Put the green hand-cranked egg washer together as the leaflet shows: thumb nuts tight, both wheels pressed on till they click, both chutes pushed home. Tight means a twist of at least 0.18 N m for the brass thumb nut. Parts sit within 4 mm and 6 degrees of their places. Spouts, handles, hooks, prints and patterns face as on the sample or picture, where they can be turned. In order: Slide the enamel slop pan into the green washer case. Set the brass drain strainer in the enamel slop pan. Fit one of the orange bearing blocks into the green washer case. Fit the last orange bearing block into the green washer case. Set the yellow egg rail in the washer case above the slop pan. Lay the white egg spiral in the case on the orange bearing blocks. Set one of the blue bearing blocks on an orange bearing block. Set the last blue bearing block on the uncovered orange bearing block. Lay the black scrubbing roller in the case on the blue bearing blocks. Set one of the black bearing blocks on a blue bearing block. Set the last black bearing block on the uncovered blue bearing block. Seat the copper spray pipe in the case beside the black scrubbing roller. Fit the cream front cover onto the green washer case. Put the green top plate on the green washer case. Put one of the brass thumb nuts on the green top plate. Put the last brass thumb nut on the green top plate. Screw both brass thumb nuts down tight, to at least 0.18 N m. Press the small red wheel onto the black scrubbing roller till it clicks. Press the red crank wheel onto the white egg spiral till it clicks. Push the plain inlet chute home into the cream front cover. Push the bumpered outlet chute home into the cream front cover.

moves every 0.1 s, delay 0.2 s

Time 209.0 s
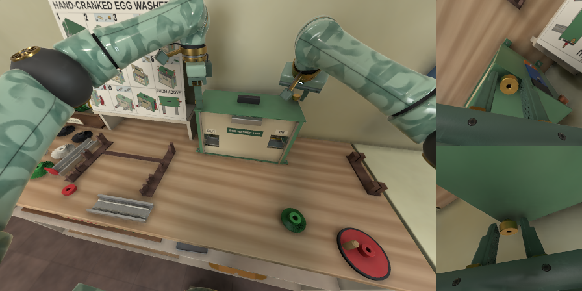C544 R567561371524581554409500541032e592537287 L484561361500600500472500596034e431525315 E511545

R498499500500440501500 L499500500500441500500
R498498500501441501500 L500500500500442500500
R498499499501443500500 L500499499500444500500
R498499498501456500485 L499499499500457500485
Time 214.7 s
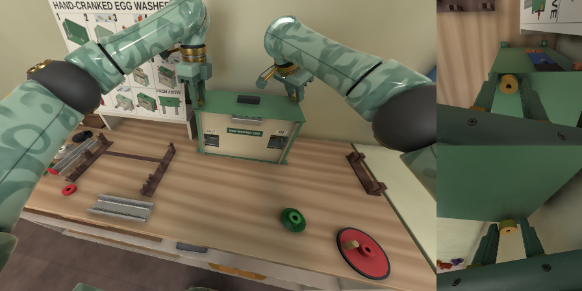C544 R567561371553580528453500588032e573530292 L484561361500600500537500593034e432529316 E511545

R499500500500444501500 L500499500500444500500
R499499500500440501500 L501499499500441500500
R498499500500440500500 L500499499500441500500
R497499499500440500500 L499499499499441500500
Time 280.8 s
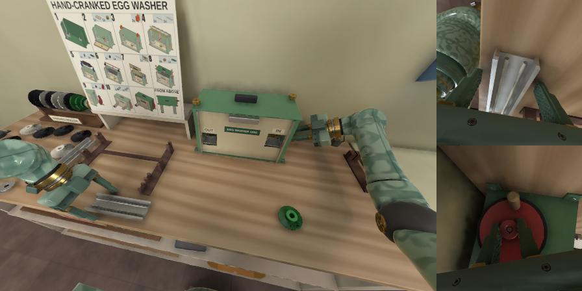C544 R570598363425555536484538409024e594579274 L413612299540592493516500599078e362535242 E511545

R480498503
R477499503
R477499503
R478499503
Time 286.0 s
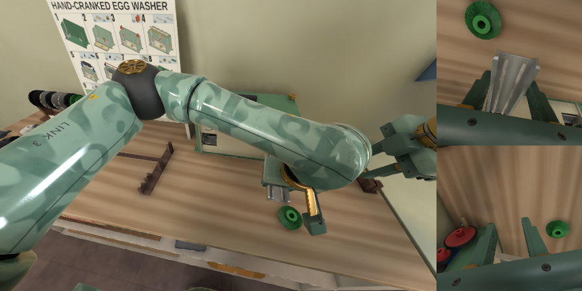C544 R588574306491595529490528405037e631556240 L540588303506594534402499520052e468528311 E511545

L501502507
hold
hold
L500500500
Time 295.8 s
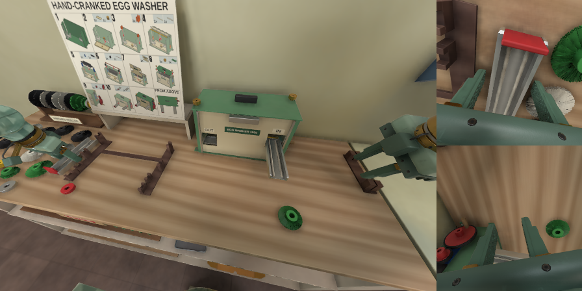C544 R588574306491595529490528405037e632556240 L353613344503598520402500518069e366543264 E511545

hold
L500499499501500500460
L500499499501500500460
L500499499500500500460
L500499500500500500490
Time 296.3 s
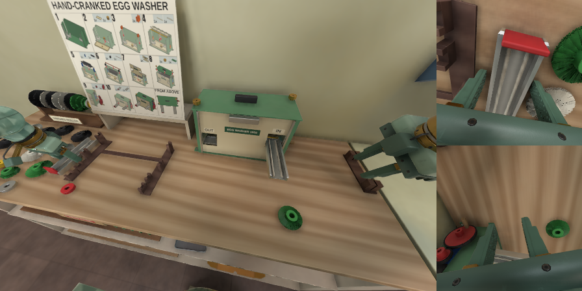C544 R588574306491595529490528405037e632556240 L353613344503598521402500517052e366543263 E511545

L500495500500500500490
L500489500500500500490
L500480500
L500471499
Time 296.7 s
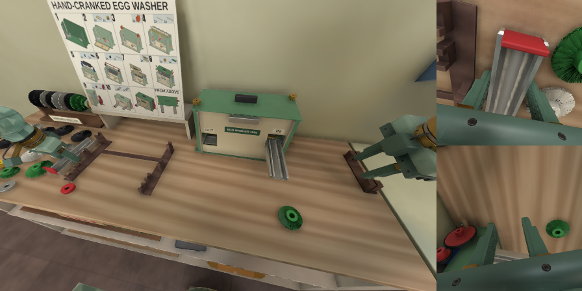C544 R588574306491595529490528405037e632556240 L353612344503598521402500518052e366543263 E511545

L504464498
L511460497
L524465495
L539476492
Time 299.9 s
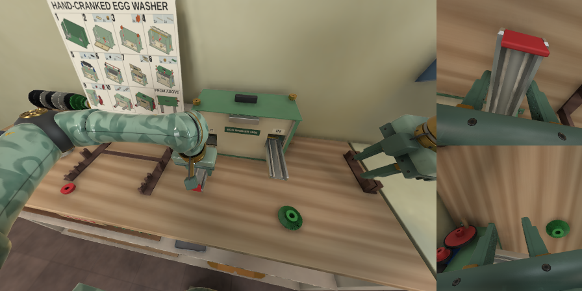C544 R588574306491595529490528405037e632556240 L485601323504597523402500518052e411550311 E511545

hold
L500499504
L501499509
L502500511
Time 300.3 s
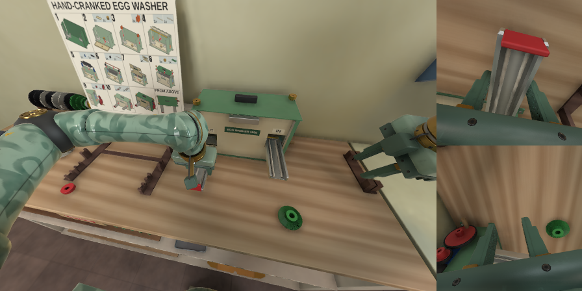C544 R588574306491595529490528405037e632556240 L485601323504597523402500518052e411550311 E511545

L502500510
L502499510
L501499510501499500500
L501499509
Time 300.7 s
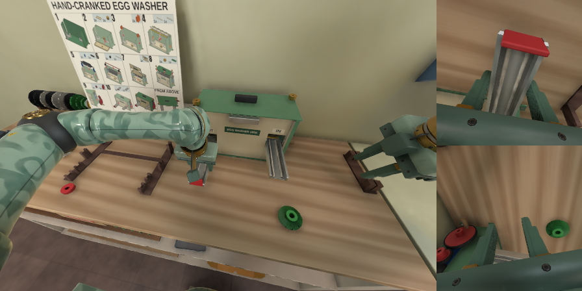C544 R588574306491595529490528405037e632556240 L486601327504597523402500518052e412550311 E511545

L501499509
L502499511
L502500512501500500500
hold
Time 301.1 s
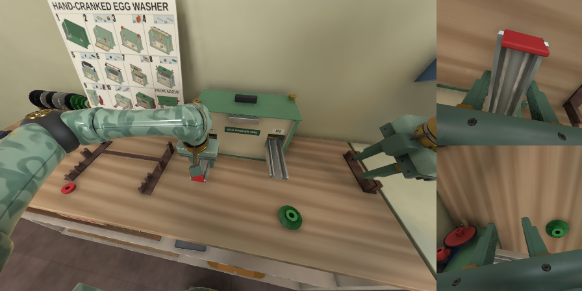C544 R588574306491595529490528405037e632556240 L487601331503597522401500517052e413551312 E511545

L500500505
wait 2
L501500507
L501499510
L502499511
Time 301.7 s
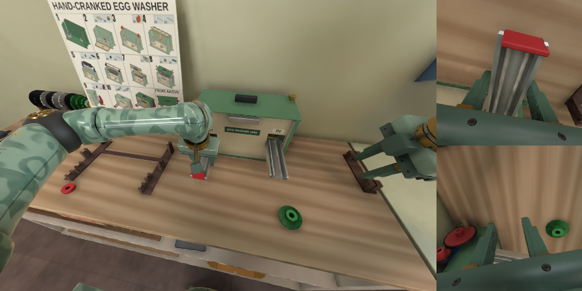C544 R588574306491595529490528405037e632556240 L487601333503597523401499517052e413551312 E511545

L502500511e503505500
L501500511
L501500511
hold
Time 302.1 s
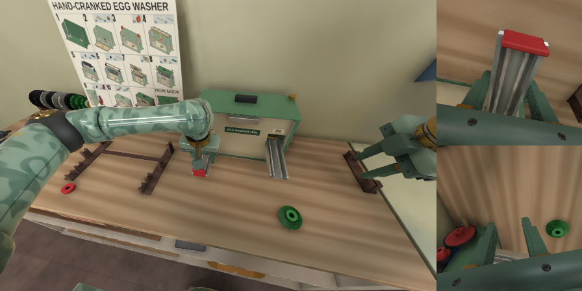C544 R588574306491595529490528405037e632556240 L488601336503597522401499517052e415552312 E511545

hold
L500499504
L500499501
hold
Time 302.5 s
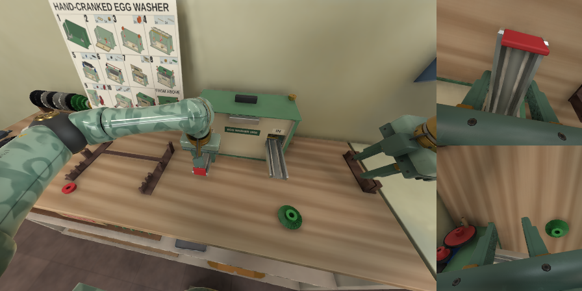C544 R588574306491595529490528405037e632556240 L488602337503598521402500517052e415552313 E511545

L500499501
hold
hold
L500499501501500500517
hold
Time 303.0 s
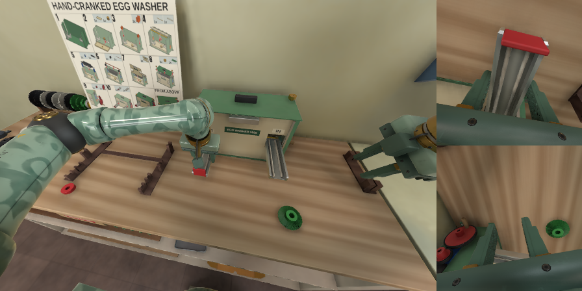C544 R588574306491595529490528405037e632556240 L488602336503597522401499517052e415552312 E511545

hold
hold
L499496499
L499491498
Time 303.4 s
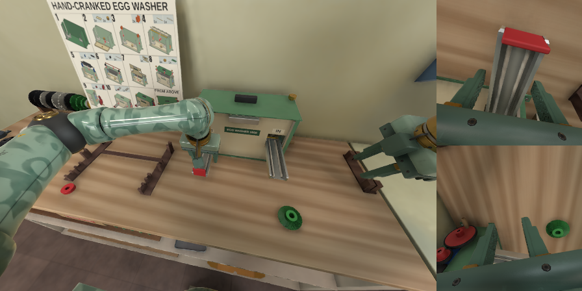C544 R588574306491595529490528405037e632556240 L488601336503597523402499517069e415552312 E511545

L499483498
L497476497
L490470495
L482466494
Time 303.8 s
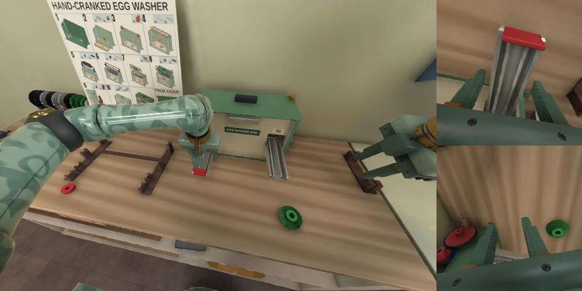C544 R588574306491595529490528405037e632556240 L487598336503597523402499517069e414549312 E511545

L477465494
L476465494
L478469495
L482474496
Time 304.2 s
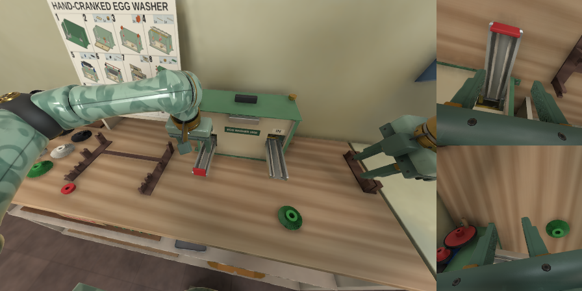C544 R588574306491595529490528405037e632556240 L481584334504597523402499517069e408540310 E511545

L486480497
L490486497
L494492498
hold
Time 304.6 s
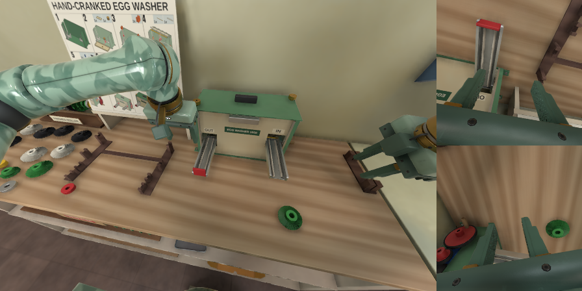C544 R588574306491595529490528405037e632556240 L473573332504597523402500517069e401533306 E511545

hold
hold
hold
hold
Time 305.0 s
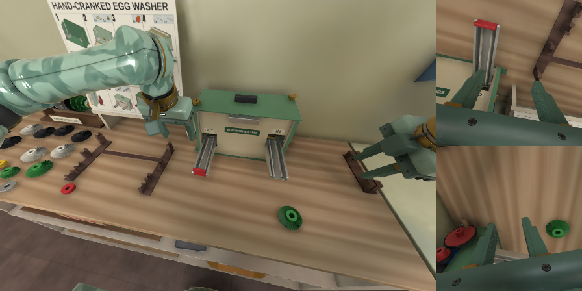C544 R588574306491595529490528405037e632556240 L471571332503597523402499517069e400531305 E511545

hold
hold
hold
hold
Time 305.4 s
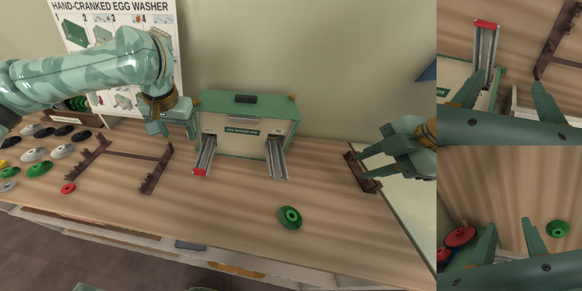C544 R588574306491595529490528405037e632556240 L471571332503597523402499517069e400531306 E511545

hold
hold
hold
hold
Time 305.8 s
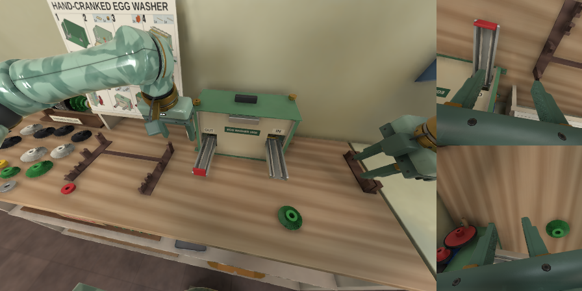C544 R588574306491595529490528405037e632556240 L471571332503597523402499517069e400531306 E511545

done
